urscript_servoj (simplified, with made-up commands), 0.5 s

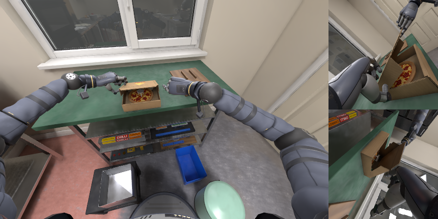R joints 61 40 -59 116 36 -45 -42, 612 -54 127, 94 1 -34, -3 100 -4, 71, tips 15 -12 123, 15 104 124, 6 44 74, -10 40 66, -21 39 59. L joints 69 57 -66 81 134 -42 -68, 648 232 85, 37 -43 -82, -37 74 -56, 22, tips 17 -21 106, 17 -73 107, 6 -44 74, -10 -40 66, -22 -39 60. Torso joints 582. Base. Head 0 46. Camera 131 0 445, 70 0 -72, 0 -100 0
right: servoj([1.0666, 0.7008, -1.0267, 2.0262, 0.6325, -0.7904, -0.7292])
right: rq_move(66)
right: set_thumb([0.015, -0.012, 0.123])
right: set_index([0.015, 0.104, 0.124])
right: set_middle([0.006, 0.044, 0.074])
right: set_ring([-0.010, 0.040, 0.066])
right: set_little([-0.021, 0.039, 0.059])
left: servoj([1.2067, 1.0014, -1.1564, 1.4138, 2.3416, -0.7320, -1.1860])
left: rq_move(197)
left: set_thumb([0.017, -0.021, 0.106])
left: set_index([0.017, -0.073, 0.107])
left: set_middle([0.006, -0.044, 0.074])
left: set_ring([-0.010, -0.040, 0.066])
left: set_little([-0.022, -0.039, 0.060])
set_torso([0.582])
set_base([0.000, 0.000, 0.0000])
set_head([-0.0002, 0.7999])

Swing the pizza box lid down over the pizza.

right: servoj([1.2169, 0.6436, -0.9969, 1.9281, 0.9618, -1.0499, -0.6362])
right: set_thumb([0.016, -0.012, 0.123])
right: set_index([0.015, 0.105, 0.124])
right: set_little([-0.021, 0.040, 0.059])
left: servoj([1.2094, 1.0266, -1.2092, 1.4883, 2.2324, -0.6646, -1.3334])
left: set_index([0.016, -0.073, 0.108])
left: set_little([-0.021, -0.039, 0.060])
set_torso([0.580])
set_base([0.000, 0.000, 0.0001])
